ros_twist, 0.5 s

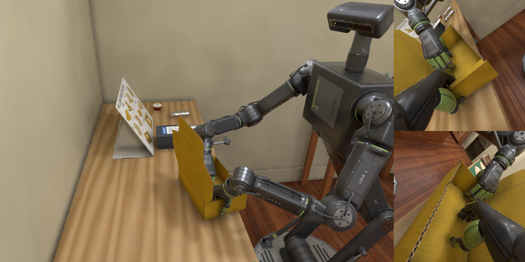R 530 -12 818, 21 4 -98, -12 99 1, 52, tips 14 14 125, 20 81 125, 4 82 125, -13 84 122, -27 85 109. L 499 136 824, 12 9 -99, -29 96 5, 10, tips 16 -38 123, 20 -63 123, 4 -63 123, -12 -63 120, -27 -67 109. Base. Camera 714 904 1565, -14 -87 -47, -99 15 2

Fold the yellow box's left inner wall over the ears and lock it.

right_twist: {linear: {x: 0.001, y: 0.000, z: -0.001}, angular: {x: 0.00, y: 0.00, z: 0.00}}
right_gripper: {position: 0.056}
right_thumb: {thumb_x: 0.000, thumb_y: 0.000, thumb_z: 0.000}
right_index: {index_x: 0.000, index_y: 0.000, index_z: 0.000}
right_middle: {middle_x: 0.000, middle_y: 0.000, middle_z: 0.000}
right_ring: {ring_x: 0.000, ring_y: 0.000, ring_z: 0.000}
right_little: {little_x: 0.000, little_y: 0.000, little_z: 0.000}
left_twist: {linear: {x: 0.002, y: -0.007, z: 0.007}, angular: {x: -0.10, y: -0.02, z: 0.01}}
left_gripper: {position: 0.016}
left_thumb: {thumb_x: -0.007, thumb_y: 0.055, thumb_z: 0.022}
left_index: {index_x: 0.000, index_y: -0.018, index_z: 0.003}
left_middle: {middle_x: 0.000, middle_y: -0.014, middle_z: 0.002}
left_ring: {ring_x: -0.001, ring_y: -0.014, ring_z: 0.002}
left_little: {little_x: 0.000, little_y: -0.009, little_z: 0.000}
cmd_vel: {linear: {x: 0.000, y: 0.000}, angular: {z: 0.000}}
